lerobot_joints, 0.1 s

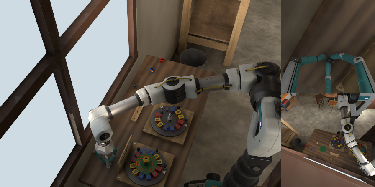R joints 80 -6 -83 29 -103 83 42, 676 101 12, 0 0 -100, -99 12 0, 16, tips 0 -14 200, 13 7 199, -12 7 199. Torso joints 357. Base. Camera 386 757 1386, 12 -63 -77, -98 -18 0
{"j1.pos": 80.2, "j2.pos": -6.2, "j3.pos": -83.1, "j4.pos": 28.5, "j5.pos": -102.8, "j6.pos": 83.4, "j7.pos": 41.6, "grip.pos": 9, "thumb_x.pos": 0.0, "thumb_y.pos": -13.7, "thumb_z.pos": 199.6, "index_x.pos": 12.8, "index_y.pos": 7.4, "index_z.pos": 199.3, "middle_x.pos": -12.5, "middle_y.pos": 7.0, "middle_z.pos": 199.4, "t1.pos": 357.0, "forward.pos": 0.0, "left.pos": 0.0, "turn_left.pos": 0.0}

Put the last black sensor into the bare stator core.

{"j1.pos": 80.1, "j2.pos": -6.3, "j3.pos": -83.0, "j4.pos": 28.3, "j5.pos": -102.8, "j6.pos": 83.4, "j7.pos": 41.2, "grip.pos": 4, "thumb_x.pos": 0.0, "thumb_y.pos": -8.7, "thumb_z.pos": 199.6, "index_x.pos": 9.6, "index_y.pos": 5.9, "index_z.pos": 199.3, "middle_x.pos": -9.4, "middle_y.pos": 5.7, "middle_z.pos": 199.4, "t1.pos": 356.9, "forward.pos": 0.0, "left.pos": 0.0, "turn_left.pos": 0.0}
